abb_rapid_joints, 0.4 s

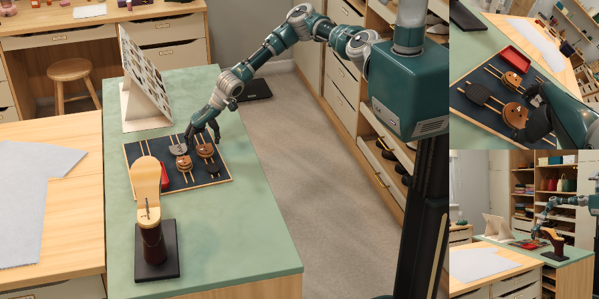R joints 54 86 -82 97 63 -28 32, 488 -458 58, 1 1 -100, 100 -7 1, 69, tips 15 5 124, 23 89 125, 6 89 125, -10 40 66, -21 39 60. Torso joints 826. Base. Camera 879 1144 1129, -23 -80 -56, -95 31 -6
MoveAbsJ [54.1,85.9,-82.0,96.6,63.4,-27.8,31.6], vmax, fine, tool0;
g_MoveTo 69.4;
Set_thumb [15.0,4.7,124.4];
Set_index [23.4,89.0,125.1];
Set_middle [6.3,89.3,125.0];
Set_ring [-9.9,40.1,65.8];
Set_little [-21.5,38.7,59.8];
Set_torso [825.9];
Set_base [0.0,0.0,0.0];

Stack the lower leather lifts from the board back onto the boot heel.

MoveAbsJ [53.3,85.2,-82.3,95.8,62.3,-26.8,32.5], vmax, fine, tool0;
g_MoveTo 69.7;
Set_thumb [15.0,4.8,124.4];
Set_index [23.4,89.2,125.0];
Set_middle [6.3,89.1,125.0];
Set_ring [-10.0,40.0,65.4];
Set_little [-21.3,38.6,59.9];
